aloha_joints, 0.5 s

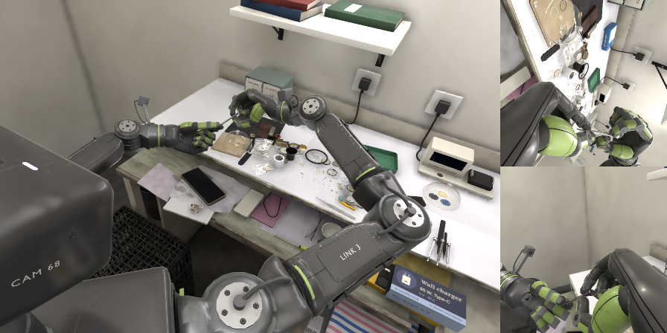R joints 91 77 -80 89 139 -43 -5, 542 -317 1110, 15 76 -63, 93 10 35, 0, tips 17 36 106, 19 54 108, 6 44 73, -10 40 65, -21 39 59. L joints 75 -10 -64 42 132 -48 78, 543 -279 1086, -32 -84 43, -35 53 77, 0, tips 15 -40 125, 16 -55 126, 6 -44 68, -10 -41 61, -22 -40 55. Torso joints 368. Camera -110 -171 1544, 71 -23 -67, -25 -97 7
[1.304, -0.179, -1.112, 0.733, 2.311, -0.833, 1.361, 0.00, 0.015, -0.040, 0.125, 0.016, -0.055, 0.126, 0.006, -0.044, 0.068, -0.010, -0.041, 0.061, -0.022, -0.040, 0.055, 1.595, 1.336, -1.400, 1.546, 2.433, -0.743, -0.086, 0.00, 0.017, 0.036, 0.106, 0.019, 0.054, 0.108, 0.006, 0.044, 0.073, -0.010, 0.040, 0.065, -0.021, 0.039, 0.059, 0.368]

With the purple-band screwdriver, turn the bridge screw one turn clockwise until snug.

[1.304, -0.179, -1.112, 0.733, 2.311, -0.833, 1.361, 0.00, 0.016, -0.046, 0.123, 0.017, -0.048, 0.124, 0.006, -0.044, 0.068, -0.010, -0.041, 0.061, -0.022, -0.040, 0.055, 1.595, 1.337, -1.400, 1.547, 2.433, -0.743, -0.086, 0.00, 0.018, 0.039, 0.105, 0.019, 0.050, 0.107, 0.006, 0.044, 0.070, -0.010, 0.041, 0.062, -0.021, 0.040, 0.056, 0.368]
